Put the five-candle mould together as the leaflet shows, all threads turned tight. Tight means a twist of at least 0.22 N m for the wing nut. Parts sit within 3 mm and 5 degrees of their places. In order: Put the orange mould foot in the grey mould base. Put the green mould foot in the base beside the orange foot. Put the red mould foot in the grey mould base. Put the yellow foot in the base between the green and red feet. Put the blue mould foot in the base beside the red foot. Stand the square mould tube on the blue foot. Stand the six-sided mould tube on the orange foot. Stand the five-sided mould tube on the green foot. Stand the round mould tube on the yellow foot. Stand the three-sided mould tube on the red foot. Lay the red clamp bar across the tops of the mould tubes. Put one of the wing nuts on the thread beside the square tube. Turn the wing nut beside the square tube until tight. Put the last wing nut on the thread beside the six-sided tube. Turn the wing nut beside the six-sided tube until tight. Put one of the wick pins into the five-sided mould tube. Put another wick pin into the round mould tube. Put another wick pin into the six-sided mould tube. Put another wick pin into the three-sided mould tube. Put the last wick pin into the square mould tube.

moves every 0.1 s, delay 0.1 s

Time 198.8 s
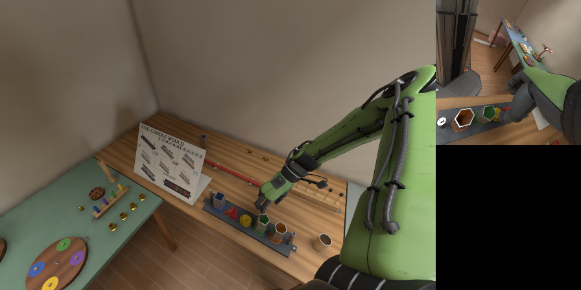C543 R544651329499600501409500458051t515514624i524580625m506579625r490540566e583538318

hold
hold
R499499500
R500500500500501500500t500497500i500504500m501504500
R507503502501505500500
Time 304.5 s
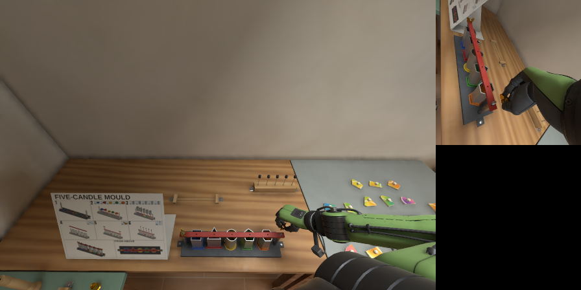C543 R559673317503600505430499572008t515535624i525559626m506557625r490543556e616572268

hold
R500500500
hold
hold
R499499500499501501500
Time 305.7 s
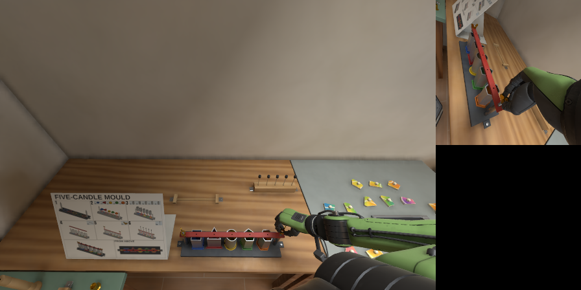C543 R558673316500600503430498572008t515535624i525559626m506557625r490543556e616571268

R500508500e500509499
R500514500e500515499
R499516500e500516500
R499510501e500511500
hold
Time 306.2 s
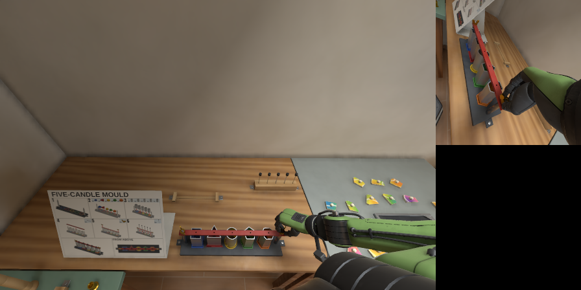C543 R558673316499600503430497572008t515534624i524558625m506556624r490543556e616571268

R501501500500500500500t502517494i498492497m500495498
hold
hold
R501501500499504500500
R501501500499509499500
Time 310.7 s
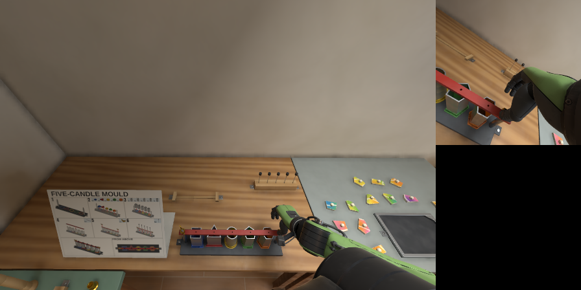C543 R553671323493600506498494600044t514516624i524574625m506574626r490540566e607597248

R508500513502500497500
R512500509501499495500t500507500
R514501505499499493500t498507499
R515501499498498493500t497506499
R514502493497497493500t496504499
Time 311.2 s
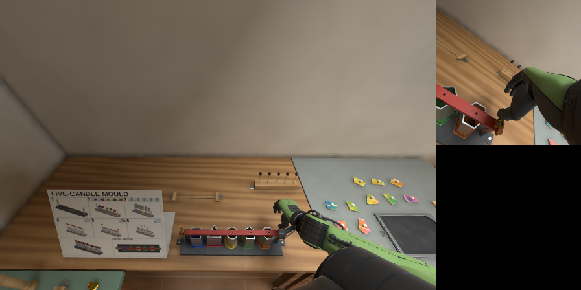C543 R558671327500600507498493600039t518521624i524574625m506574626r490540566e609595251

R511502488496497494500t495501500
R506502486496497495500t494498500
R501502484t495495501
R496501484497498500500t496493501
R491501486498499503500t498492501
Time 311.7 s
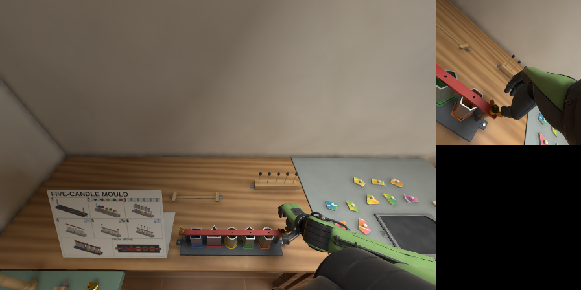C543 R561672321507600502493498600033t513526624i524574625m506574626r490540566e611591251

R488501491499500505500t500492501
R486500496501501506500t502493501
R485499501502502507500t503494500
R487499507503503507500t505496500
R490499511503503506500t506498500
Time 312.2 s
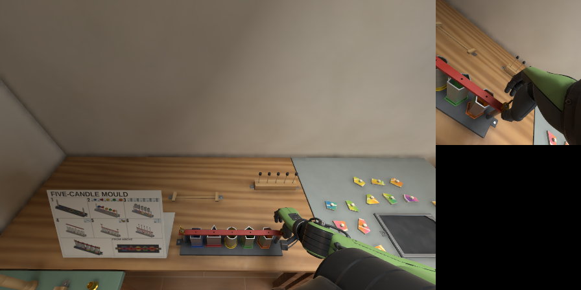C543 R554672319496600503495497600044t510515624i524574625m506574626r490540566e608595247

R495499514503502503500t507501500
R499499516503502501500t506504500
R505500515502502499500t505506500
R509500513501501497500t503508500
R512500509500500495500t501509500
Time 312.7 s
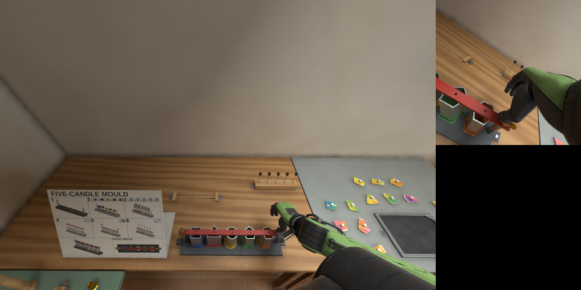C543 R555671326494600508498492600047t518512625i524574625m506574626r490540566e607598249

R514501504499499494500t499510499
R515501499498498493500t497509499
R514501494497497493500t495507499
R511502489496497494500t493503500
R507502485496498495500t493499500
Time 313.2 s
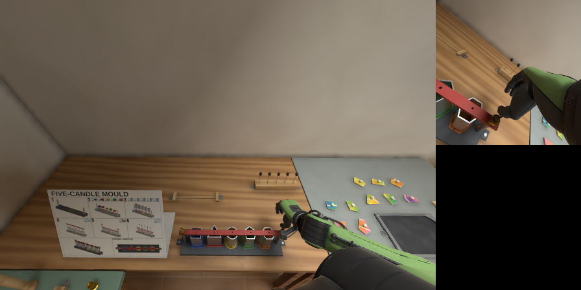C543 R561671325504600506495495600034t520526624i524574625m506574626r490540566e610593252

R502502484496498497500t493496500
R497502484497498500500t494493501
R492502487498499503500t496491501
R488501490499500505500t499489501
R486500495501501506500t502490501
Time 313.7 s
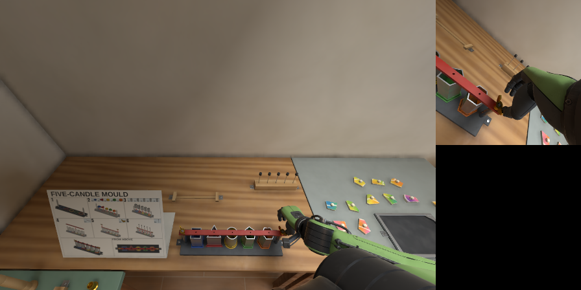C543 R559672318503600501492499600036t510523624i524574625m506574626r490540566e610592249

R486499501502502507500t503492501
R488499507503503506500t505495501
R491499511503504505500t506498501
R495499513503503504500t507501500
R499499515503502502500t507503500
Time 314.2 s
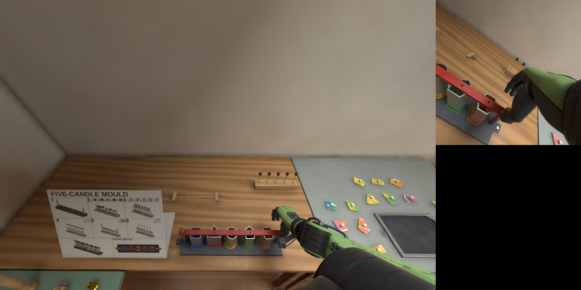C543 R553672322493600506497494600047t512512625i524574625m506574626r490540566e607597247

R504500515502502499500t506506500
R508500514502501497500t505508500
R512500509500500495500t502510500
R515501505499499493500t500511499
R515501499498498493500t497510499
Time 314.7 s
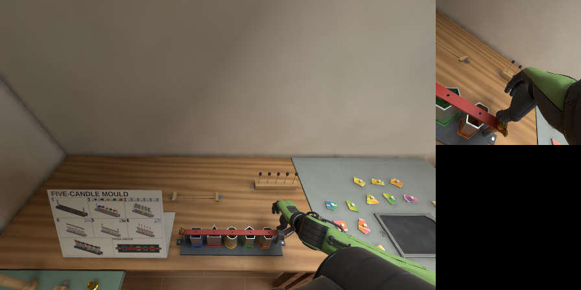C543 R557672327497600508498492600044t521516625i524574625m506574626r490540566e608597250

R514502494497497493500t494507499
R511502488496497494500t493503499
R507502485496498495500t492500500
R502502484497498497500t492496500
R497502485497498500500t494493501
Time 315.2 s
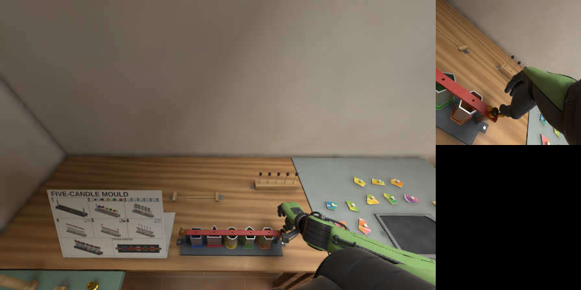C543 R562672322506600503494497600031t516529623i524574625m506574626r490540566e610592251

R492501487498499503500t496490501
R489501490499501505500t499489501
R486500496501502506500t501490501
R486499502502502507500t503492501
R488499507503502506500t505495501
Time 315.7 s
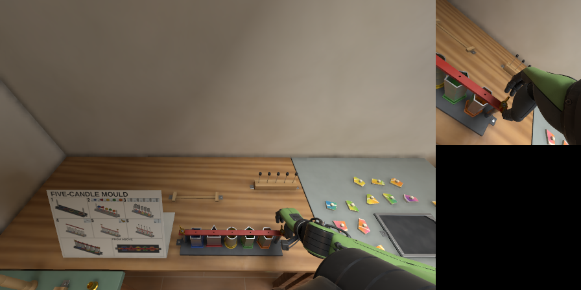C543 R556672319498600502495497600042t509517624i524574625m506574626r490540566e609594247

R491500511503503505500t506498501
R495499514503503503500t507501501
R500499515503503502500t507504500
R505500515502502499500t506506500
R509500513502501497500t504509500
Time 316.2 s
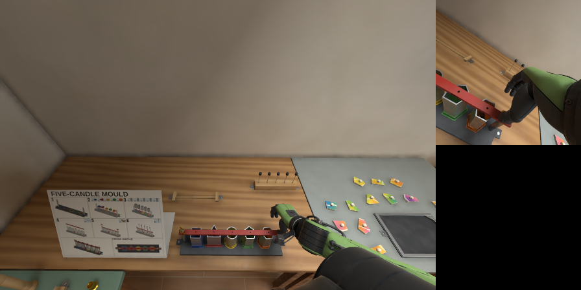C543 R554672324493599507499493600048t515511625i524574625m506574626r490540566e607598248

R512500509500500495500t502510500
R514501505499499493500t499510499
R515501499498498492500t497509499
R514501494497497493500t495507499
R511502489496497494500t493504499
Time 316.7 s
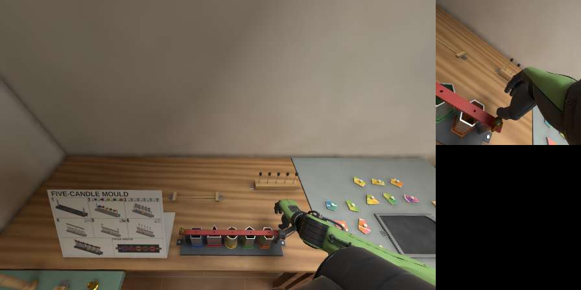C543 R560672326502600506497494600037t521523624i524574625m506574626r490540566e609595251

R507502485496497496500t492500500
R502502484497498498500t492496500
R497502484497499500500t494493501
R492502487498500502500t496490501
R488501490499500505500t499489501
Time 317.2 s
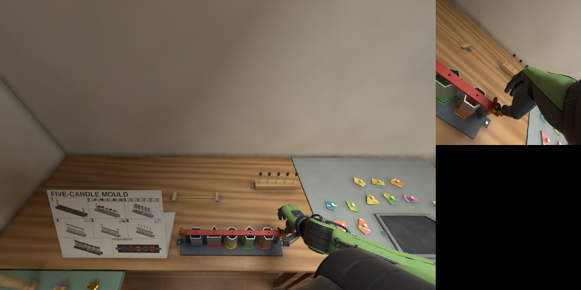C543 R560673319505600501493499600032t512527623i524574625m506574626r490540566e610592249

R486500496501501506500t501490501
R486499502502502507500t503492501
R488499508503503506500t505495501
R492499510503503505500t507498501
R495499508t507501500
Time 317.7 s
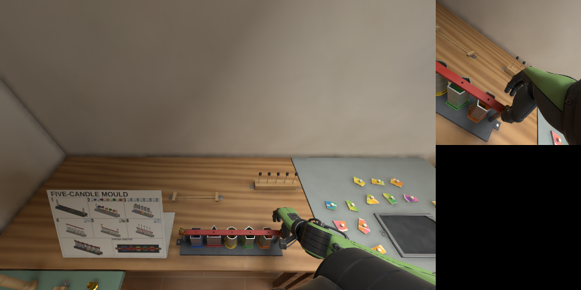C543 R554673320495600504497496600046t510514624i524574625m506574626r490540566e607597246

Rt508503500
Rt507506500
Rt507508500
Rt506510500
Rt506510500
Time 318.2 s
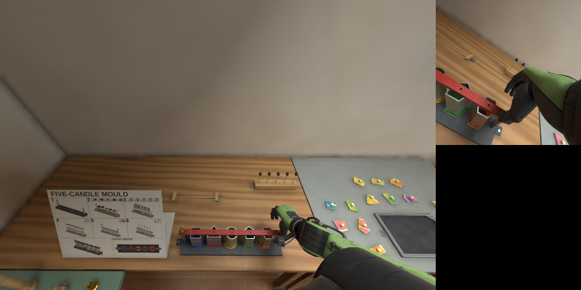C543 R553673321493600505498495600047t514512625i524574625m506574626r490540566e607598246

Rt505511499
Rt505511499
Rt505511499
Rt504512499
hold
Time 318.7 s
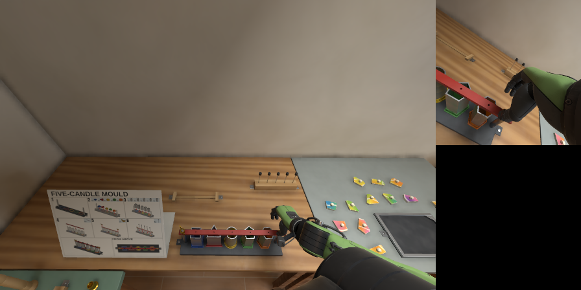C543 R553673321493600505498495600044t516516625i524574625m506574626r490540566e607598246

R499500503t504512498
R499500506501501501500t504512498
R500499510t504513498
R502499514502502500500
R502499513t503515498
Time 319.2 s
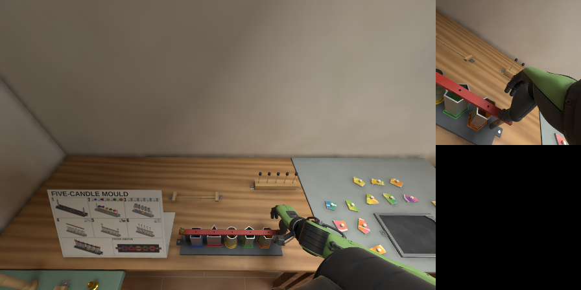C543 R554673324493600507499493600046t517513625i524574625m506574626r490540566e607598248

Rt501519498
Rt501522497
Rt500525497
Rt500526496
Rt499528496
